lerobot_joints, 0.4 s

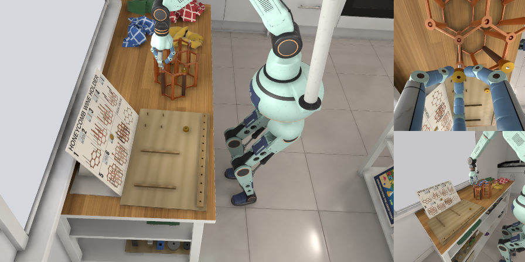R joints 11 23 101 2 48 -146, 472 -94 195, 0 0 -100, -69 72 0, 20, tips 0 -19 146, 16 9 145, -16 8 146. Torso joints 268. Base. Camera 570 1184 1189, -14 -65 -75, -99 15 6
{"j1.pos": 11.0, "j2.pos": 23.5, "j3.pos": 100.8, "j4.pos": 2.0, "j5.pos": 47.6, "j6.pos": -145.9, "grip.pos": 14, "thumb_x.pos": 0.0, "thumb_y.pos": -18.8, "thumb_z.pos": 146.0, "index_x.pos": 15.8, "index_y.pos": 8.7, "index_z.pos": 145.3, "middle_x.pos": -15.8, "middle_y.pos": 8.4, "middle_z.pos": 145.8, "t1.pos": 267.7, "forward.pos": 0.0, "left.pos": 0.0, "turn_left.pos": 0.0}

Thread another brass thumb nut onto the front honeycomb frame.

{"j1.pos": 10.7, "j2.pos": 23.3, "j3.pos": 102.2, "j4.pos": 1.7, "j5.pos": 45.5, "j6.pos": -145.1, "grip.pos": 4, "thumb_x.pos": 0.0, "thumb_y.pos": -13.2, "thumb_z.pos": 143.6, "index_x.pos": 10.6, "index_y.pos": 4.9, "index_z.pos": 142.5, "middle_x.pos": -10.2, "middle_y.pos": 3.7, "middle_z.pos": 142.7, "t1.pos": 267.7, "forward.pos": 0.0, "left.pos": 0.0, "turn_left.pos": 0.0}
